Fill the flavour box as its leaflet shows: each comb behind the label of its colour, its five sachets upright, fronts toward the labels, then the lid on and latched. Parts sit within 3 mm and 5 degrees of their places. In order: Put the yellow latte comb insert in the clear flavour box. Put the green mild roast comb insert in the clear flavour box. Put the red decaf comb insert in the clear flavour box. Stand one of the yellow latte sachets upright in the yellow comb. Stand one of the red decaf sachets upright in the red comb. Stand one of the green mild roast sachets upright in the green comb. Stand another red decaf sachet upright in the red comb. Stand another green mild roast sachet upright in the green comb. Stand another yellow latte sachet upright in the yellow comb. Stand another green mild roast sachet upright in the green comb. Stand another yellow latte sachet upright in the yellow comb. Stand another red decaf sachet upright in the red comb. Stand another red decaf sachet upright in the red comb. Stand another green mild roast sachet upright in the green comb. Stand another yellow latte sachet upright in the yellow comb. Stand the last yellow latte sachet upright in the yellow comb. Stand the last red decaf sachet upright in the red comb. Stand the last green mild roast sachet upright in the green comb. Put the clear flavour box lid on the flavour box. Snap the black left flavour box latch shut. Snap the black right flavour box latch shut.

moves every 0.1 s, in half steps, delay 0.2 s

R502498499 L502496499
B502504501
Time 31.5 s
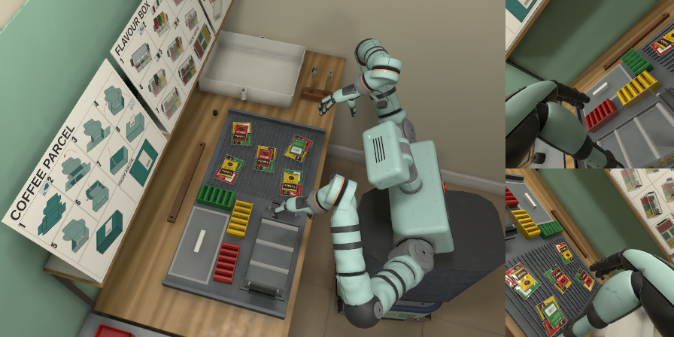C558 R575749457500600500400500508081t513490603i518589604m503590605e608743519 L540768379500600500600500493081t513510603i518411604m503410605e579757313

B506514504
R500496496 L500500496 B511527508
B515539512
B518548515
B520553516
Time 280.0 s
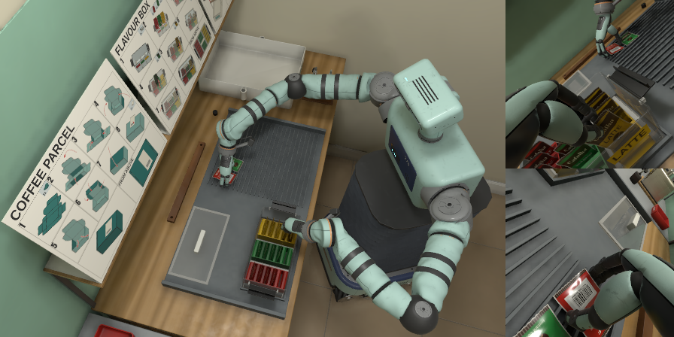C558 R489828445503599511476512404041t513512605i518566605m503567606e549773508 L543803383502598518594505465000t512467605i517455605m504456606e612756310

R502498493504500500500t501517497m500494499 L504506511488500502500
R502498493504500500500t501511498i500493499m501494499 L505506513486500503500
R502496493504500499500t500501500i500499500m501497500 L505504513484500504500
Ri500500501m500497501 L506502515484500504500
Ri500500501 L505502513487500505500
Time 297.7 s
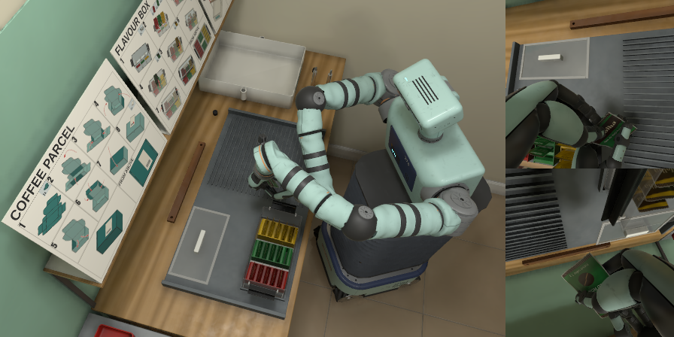C558 R524789424440495580436563456000t513536604i517546605m504546605e554736459 L521782416545581538573442536001t513467605i517453605m503454606e577735360

Lt500494498i500502499m501502499
L503498503t501488496i500503498
Lt501487496
Lt501489497i500504498m500503499
Lt501491497m500504498
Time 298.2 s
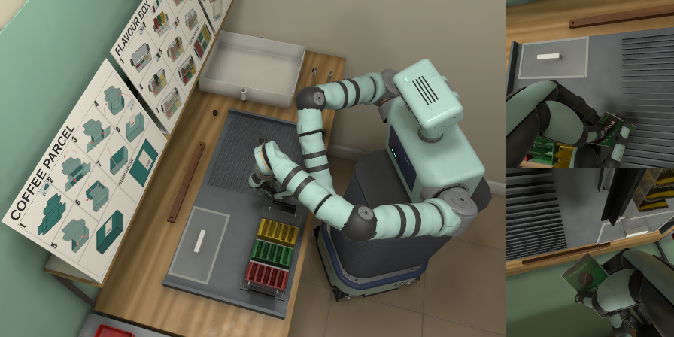C558 R524789424440495580436563456000t514536604i517546605m504546605e554736459 L521783416545581538573442536000t513467604i518455605m504455606e577735360

hold
L502498499
L502500499
hold
hold
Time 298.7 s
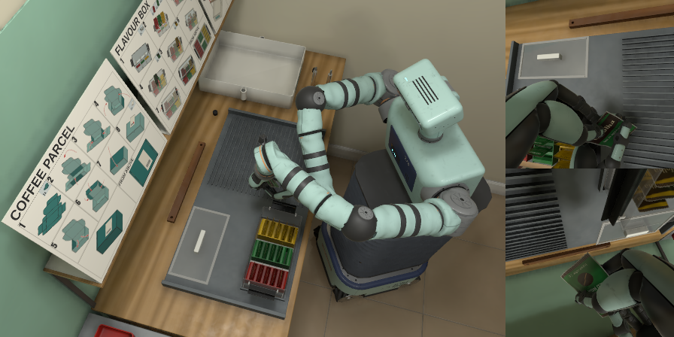C558 R524789424440495580436563456000t514536604i517546605m504546605e554736459 L521783416545581538573442536000t513466604i518455605m504455606e577735360

hold
Rt501507498i500494498m500497499 L503496501
R503494501t500499500i500499500m500499500
Ri500501500m500501500 L503496501
R503494501t500499500i500502500m500502500 L503494501
R503494501t500499500i500503500m500503500
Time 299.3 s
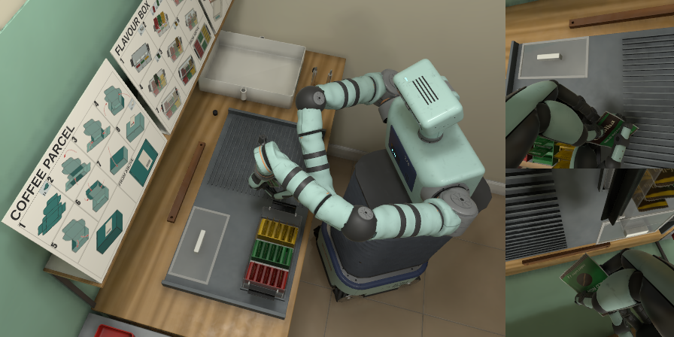C558 R524789424440495580436563456000t513534605i517547606m504547605e554736459 L521783416545581538573442536000t513466604i518455605m504455606e577735360

Rt500498500i500503500m500503500 L503494501
R506500504t500490500i500508500m500508500 L499488498
R512506508t500488500i500509500m500509500 L493478494
R522524513i501507500m499507500 L484460485
R530538517495502498500 L479446474501502502500
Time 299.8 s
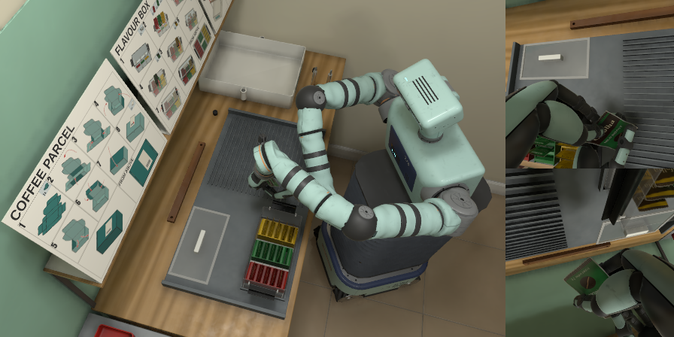C558 R524789424440495580436563456010t513529605i517552606m504553605e554735459 L521781416545581538573442536000t513466604i518455605m504455606e577734360

R527526520474508486500 L491446454499510509500
R520508520450516474500e469506571 L512452434496518518500
R514496520437520468500e464506599 L535462416496526529500
R510488520434522467500e469510610 L550472406496534534500
R507484519434522467500e476520612 L557484402496538536500
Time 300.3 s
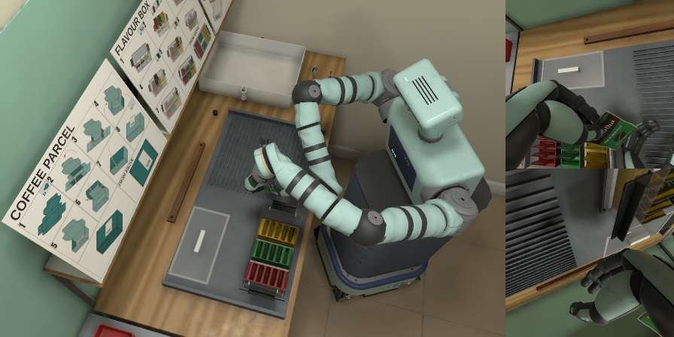C558 R530797429448523582440558445023t513521605i518557606m503558605e552736465 L519769403540585533582450529000t513466604i518455605m504455606e580730355

R504482518434522467500e483528615 L557498402497538537500e584526381
R501482521434522467500 L555522407495540538500
R501480521435522469500 L552546416495540538500
R501482521434522467500 L544568430496538536500
R500482522434522467500 L537580444497532531500
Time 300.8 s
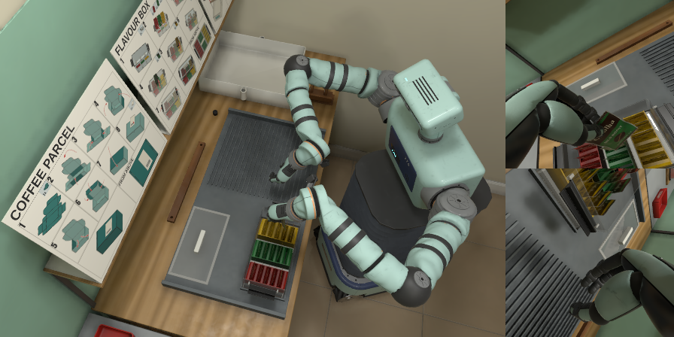C558 R533795433482584552441533426024t513521605i518557606m503558605e547741501 L534772374512598518599489494000t513466604i518455605m504455606e607738316

R500482522434522467500 L522578466498520518500t502492497
R500480522434522467500 L510570488498508507500
R500482522434522467500 L504566499
R499486520438520470500 L503562501
R500490513461512481500 L503536501
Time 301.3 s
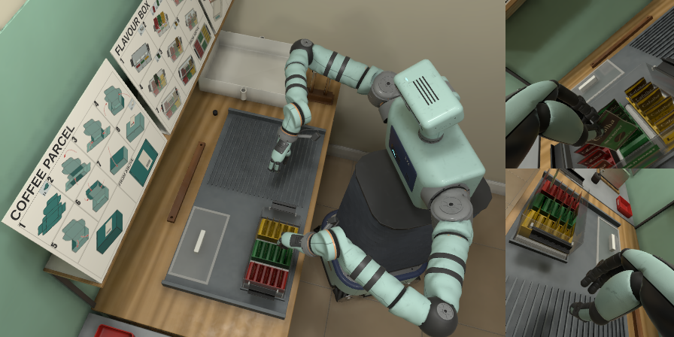C558 R534791436513599500433509426024t513521605i518557606m503558605e553750524 L538791366499599515597504478000t513466604i518454605m504455606e619748307

R500494506 L503510501
R501496502497502499500
hold
hold
hold
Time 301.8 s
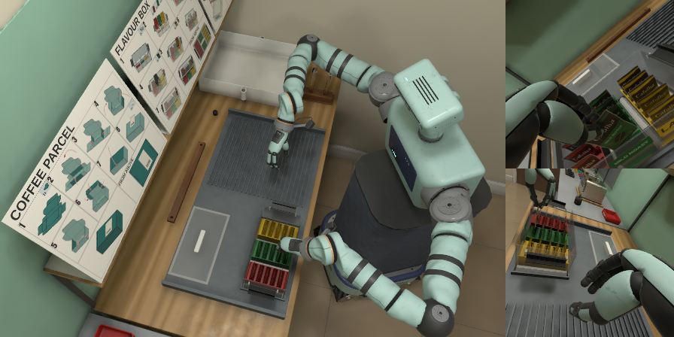C558 R534790437524594475428500431024t513521605i518557606m503558605e560755536 L538798366500599515597504478000t514466604i518454605m504455606e619752307

hold
R502498499
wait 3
R503498501 L501504497503510503500
L502510495508520505500
L503514497506514504500
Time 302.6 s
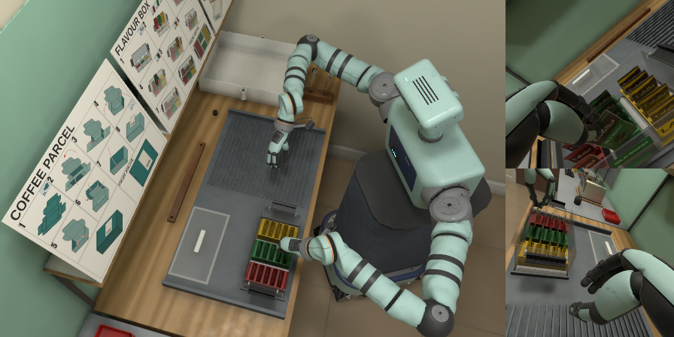C558 R534790437524594475428500431024t513521605i518557606m503558605e560755536 L538799366499599516597505475000t514466604i518454605m504455606e619753306

L501514497
L502508499496500501500
L502502499494500502500
hold
Lt501492498m500505498
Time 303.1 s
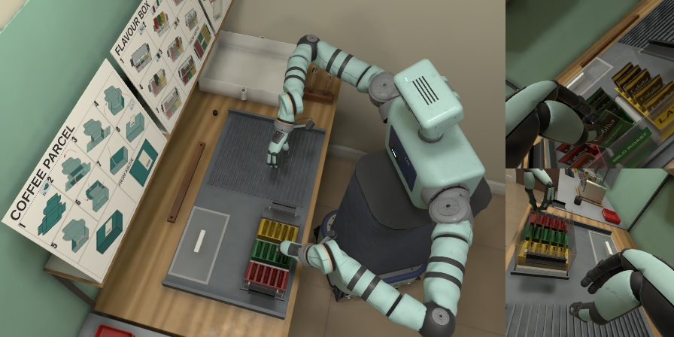C558 R534790437524594475428500431024t513521605i518557606m503558605e560755536 L538802365498599517595507469000t514466604i518454605m504455606e620755306

hold
hold
L503498501498500501500
L503498501496500501500
L503502503496500501500
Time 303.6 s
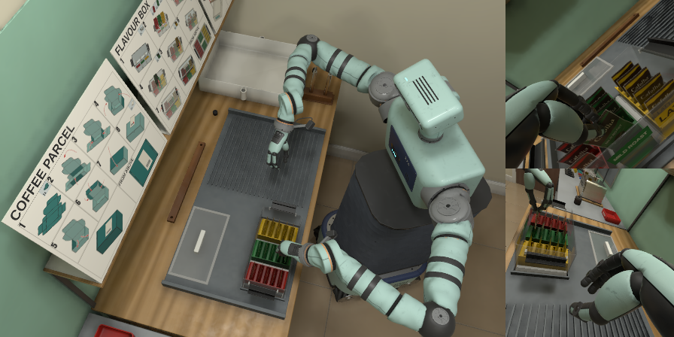C558 R534790437524594475428500431024t513521605i518557606m503558605e560755536 L538802364498599516595507469000t514466605i518454605m503456605e620755306

L502506506494502502500
L503508507492502501500
L504506509488500502500
L507504512486500503500
L507504514484500504500
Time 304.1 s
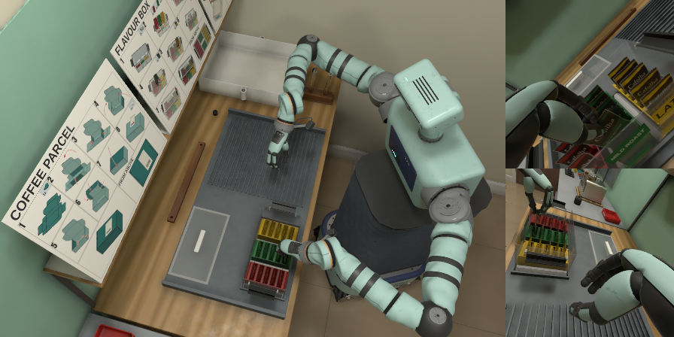C558 R534790437524594475428500431024t513521605i518557606m503558605e560755536 L538804365497599511594506468000t514466605i518454605m503456605e619756306

L506504515484500504500
L502504512487500505500t499491497m500503498
L503502507493500503500
hold
hold
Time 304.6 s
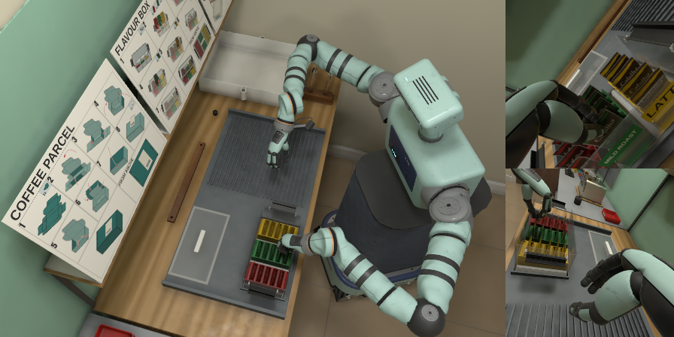C558 R534790437524594475428500431024t513521605i518557606m503558605e560755536 L539806368493600497594506467000t513466605i518454605m503456605e615757308

hold
Lt500496499i500503499m500502499
L500496500t501500500i500501500m500501500
Lt500501500i500499500m500499500
Lt500501500i500498500m500498500
Lt500502500i500497500m500497500
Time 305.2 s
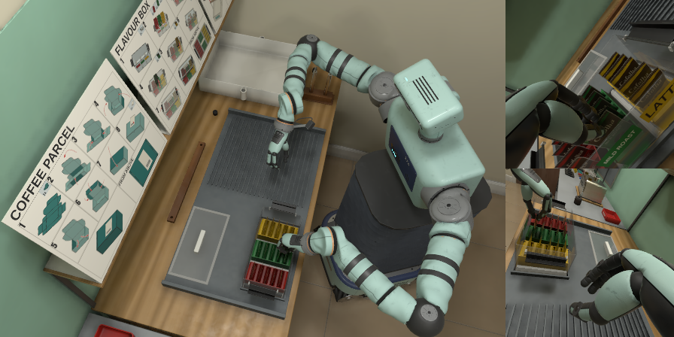C558 R534790437524594475428500431024t513521605i518557606m503558605e560755536 L539806368493600497594505467000t514467605i518454605m503456605e615757308

L503494501t500503500i500497500m500497500
L503484501t500504500i500497500m500496500
L502472499i500499500
L502456499t499501499
L503440501m501499500
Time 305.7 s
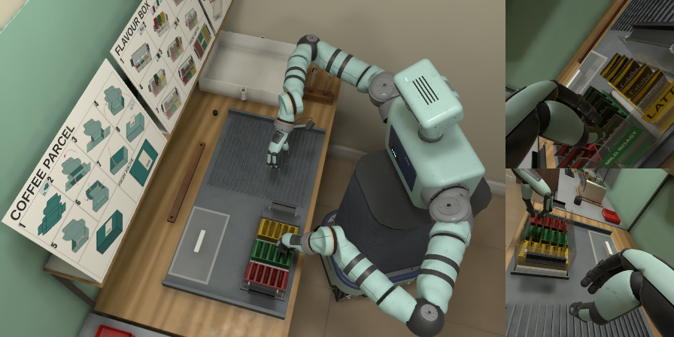C558 R534790437524594475428500431024t513521605i518557606m503558605e560755536 L539805368493600497594505467006t513470605i518451605m503452605e615756308

L503432501
L502430499
L503434501
L503442501
L500464500e499482503
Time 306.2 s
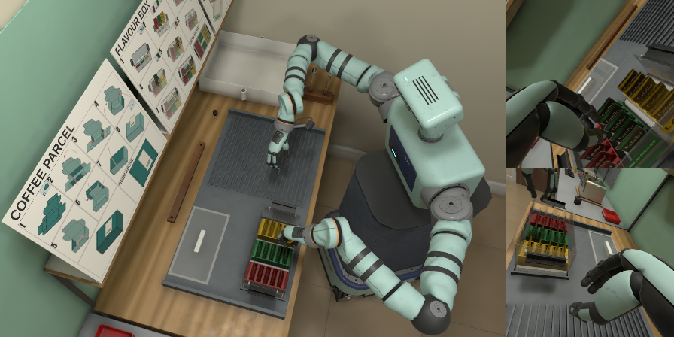C558 R534790437524594475428500431024t513521605i518557606m503558605e560755536 L539790368493600497594506467008t513471604i518450605m504450605e616749308

Le497488503
L503496501
hold
hold
B500506495
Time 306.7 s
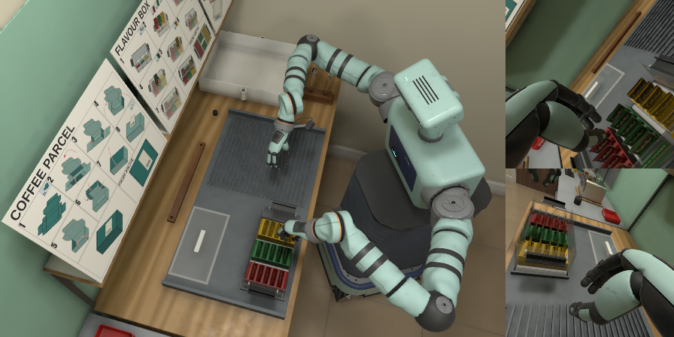C558 R534790437524594475428500431024t513521605i518557606m503558605e560755536 L539782368493600497594505467009t513471604i518450605m504450605e616744309

B501516486
B502527476
R503496490 L503500490503498501500 B504537467
B505546460
B505554453
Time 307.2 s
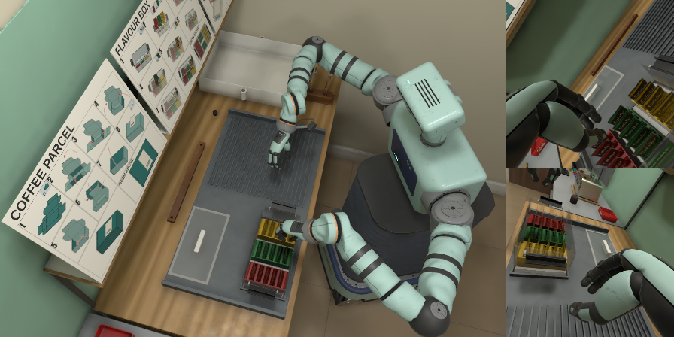C558 R536790435522594474423500436024t513521605i518557606m503558605e568755531 L536782367493600498592506461009t513471604i518450605m504450605e609744301

B506560447
L504496499 B507563444
B508565443
B507565443
B507563445
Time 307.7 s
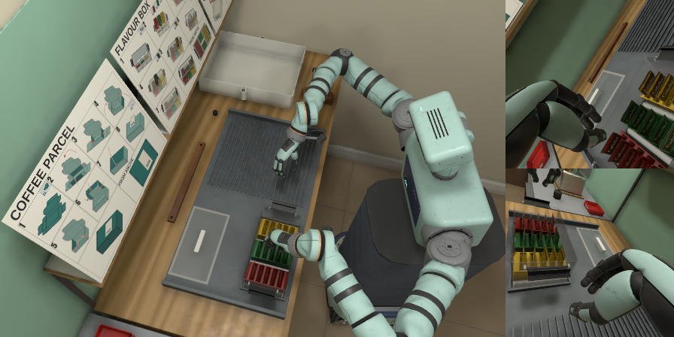C558 R540790428517594470413500450024t513521605i518557606m503558605e587755519 L528782360492600499584506446009t513471604i518450605m504450605e591744286

B506559449
B505552454
B504544461
B504535470
B502524479
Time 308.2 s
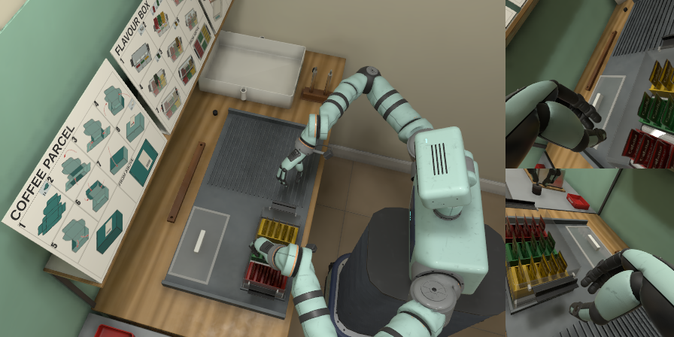C558 R542790419511594468405500468024t513521605i518557606m503558605e607755499 L517782355493600501572506431009t513471604i518450605m504450605e564744270

B501512489
hold
hold
hold
hold
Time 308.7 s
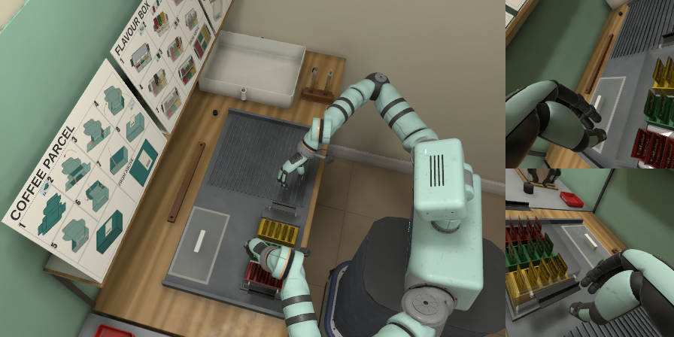C558 R543790417509594467404500473024t513521605i518557606m503558605e613755492 L514782355493600501568506427009t513471604i518450605m504450605e554744266

hold
L461512521501486497500t500506500i500494500m500494500
L423526546500472496500t500511500i500488500m500488500
L407532554499466496500t500513500i500487500m500487500
L407530554499466498500
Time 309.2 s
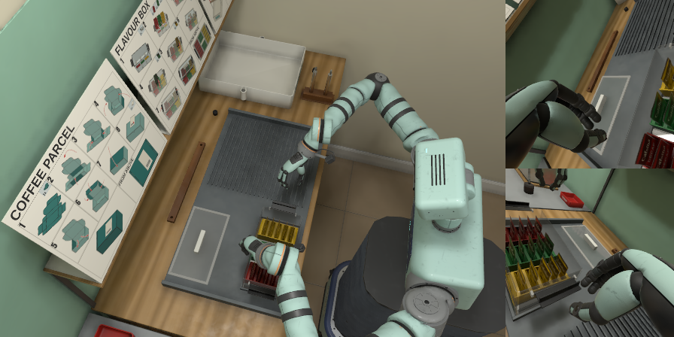C558 R543790417509594467404500473024t513521605i518557606m503558605e612755492 L506785359495600501575504434017t513475604i518446605m504445605e549746273

L408530551502466499500
L408530551502464499500
L408530551502464499500
L410532551500466500500
L429542539500474500500
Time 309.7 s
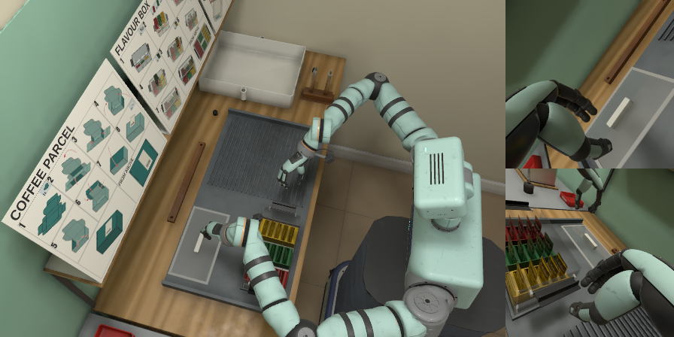C558 R543790417509594467404500473024t513521605i518557606m503558605e612755492 L483793372499600500591501459036t512485604i518437605m504436605e541751293

L454552526501482502500
L478556510
L494558500500496504500
L501556497
L503554497
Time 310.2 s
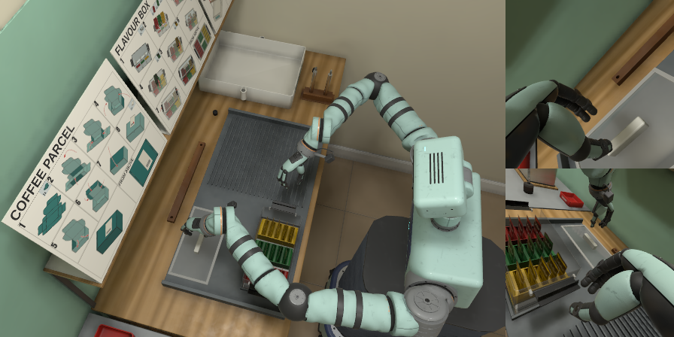C558 R543790417509594467404500473024t513521605i518557606m503558605e612755492 L469807381501600500597499475036t512485604i518437605m504436605e539759316

L503532497
hold
hold
L504496499
L502498499
L503510501
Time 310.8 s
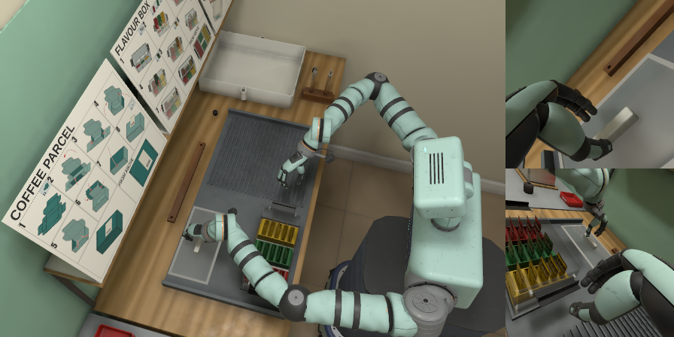C558 R543790417509594467404500473024t513521605i518557606m503558605e613755492 L468817380500600500597500475036t512485604i518437605m504436605e540765317

L504522505e503508518
L503528503502502499500
L502526499
L503516497500500500500
hold
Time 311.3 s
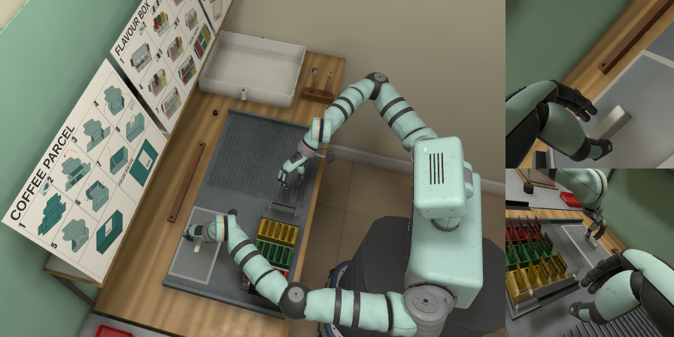C558 R543790417509594467404500473024t513521605i518557606m503558605e612755492 L468822381500600501597500475036t512485604i518437605m504436605e540767319

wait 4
L503496497
hold
hold
hold
Lt500494500i499505500m500506500
Lt500489500i500511500m500511500
Lt500488500i500512500m500512500
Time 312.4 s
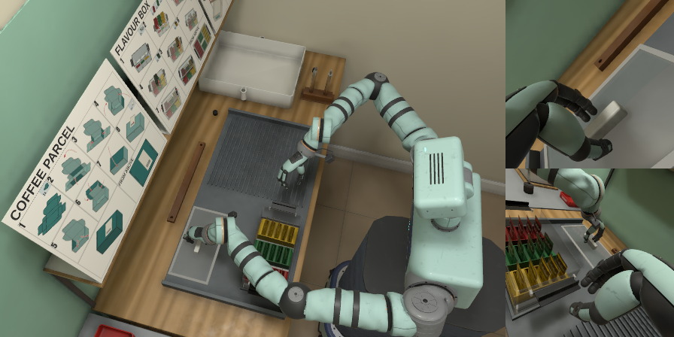C558 R543790417509594467404500473024t513521605i518557606m503558605e612755492 L468824381500600500597500475036t512485604i518437605m504436605e540768319

Lt500498500i500501500m500501500
Lt501492498i499505498m500502499
Lt500498500i500503500m500503500
Lm500505500
Li500499500m500500499
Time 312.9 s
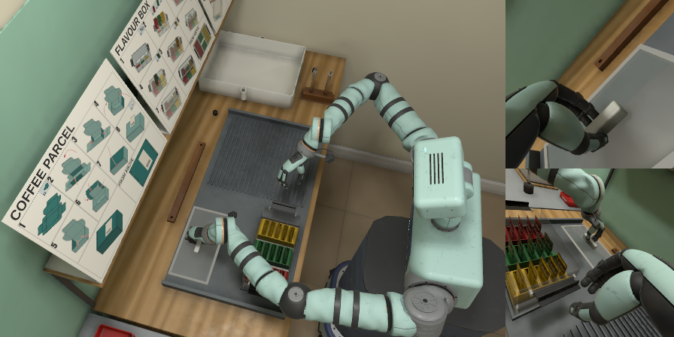C558 R543790417509594467404500473024t513521605i518557606m503558605e612755492 L468824381500600500597500475018t513475604i518445605m504445605e540768319

Lt501491497i499504498m500501498
Lt502484494i499509496m500503498
L503478497t502483493i500511496m500505498
L503446497t502483494i500512496m500507498
L504418499
L504394499
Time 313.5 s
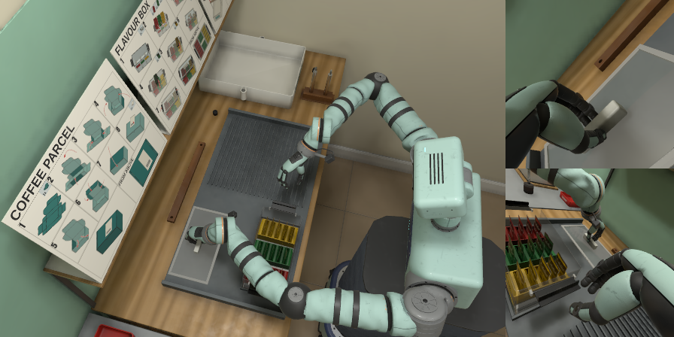C558 R543790417509594467404500473024t513521605i518557606m503558605e612755492 L468822381500600500597500475011t513471603i517448605m503447605e540767319

L515390494
L536396493e497446475
L562422488e500452455
L592458483
L610486480
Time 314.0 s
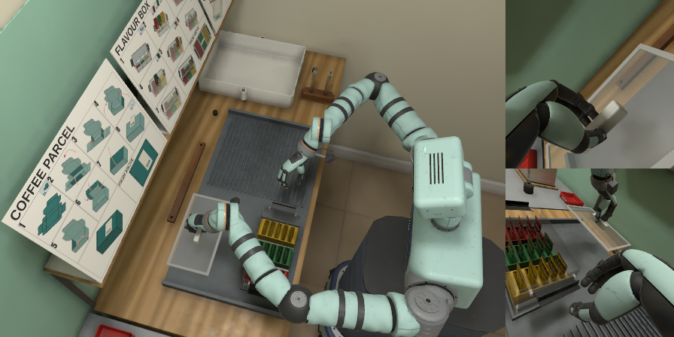C558 R543790417509594467404500473024t513521605i518557606m503558605e613755492 L472797381500600501597501475011t513472604i518448605m503448605e539754313

L614498479
L614502479
L614502481
L614500481
L614500481
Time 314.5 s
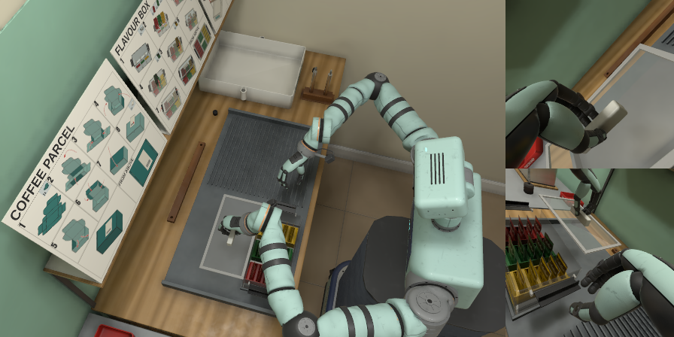C558 R543790417509594467404500473024t513521605i518557606m503558605e613755492 L503792375498600501597502475011t513472604i518448605m503448605e541746294

L601508484
L576520486
L546522491
L520512497
hold
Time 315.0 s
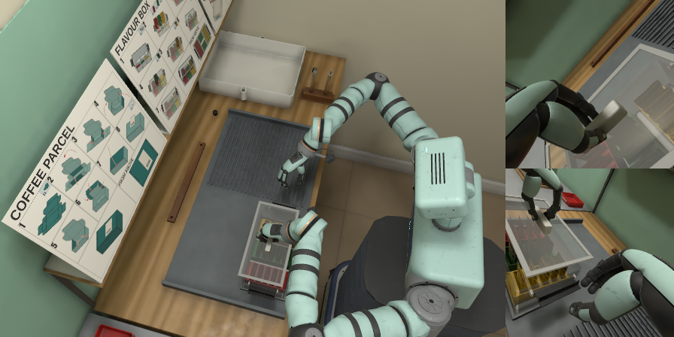C558 R543790417509594467404500473024t513521605i518557606m503558605e612755492 L526795371499600501597501475011t513472604i518448605m503448605e542743291

L502498499499500498500
hold
hold
L502502499499502503500
L502506499498502505500
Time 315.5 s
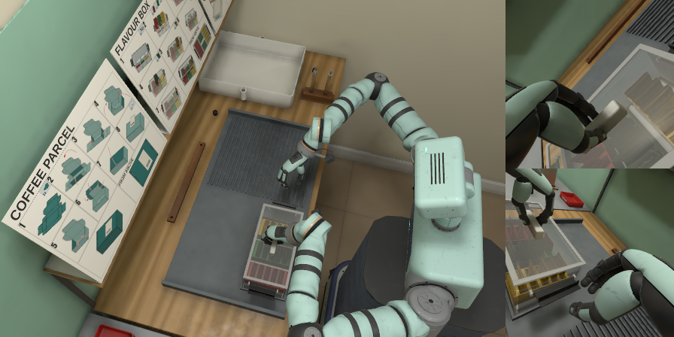C558 R543790417509594467404500473024t513521605i518557606m503558605e612755492 L529797371500600500597500475011t513472604i518448605m503448605e542743291

L502506499
L502508499
L502508499
L502506499
L502506499
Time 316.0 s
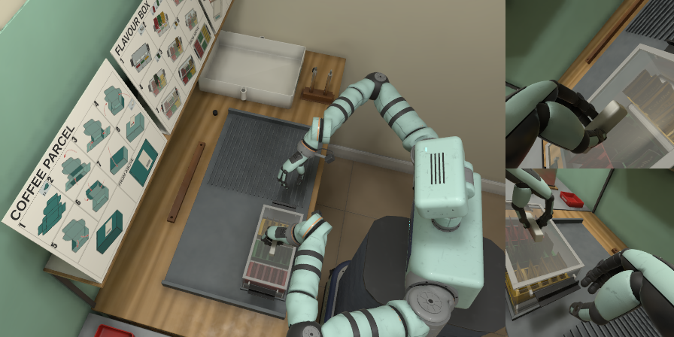C558 R543790417509594467404500473024t513521605i518557606m503558605e612755492 L528799371498600499597502474011t513472604i518448605m503448605e542745292

L502504499
hold
hold
hold
R504508499500522500500t499497500i500503500m500503500 Lt500491497i499506498m500503499
